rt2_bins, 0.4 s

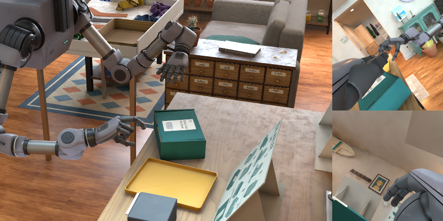R 501 -290 937, 83 34 -44, 41 17 90, 62, tips 15 8 125, 24 85 126, 5 86 125, -11 40 66, -27 38 59. L 517 85 963, -2 -34 -94, -1 94 -34, 30, tips 55 -104 74, 30 -143 97, 5 -154 102, -20 -144 97, -44 -120 88. Base. Camera 969 -1665 1781, -23 86 -46, 96 27 2

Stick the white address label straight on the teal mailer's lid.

1 128 128 128 128 128 128 90 128 128 128 128 128 128 128 128 128 128 128 128 128 128 128 128 128 128 128 128 128 176 128 128 128 128 128 128 128 128 128 128 128 128 128 128 128 128 128 128
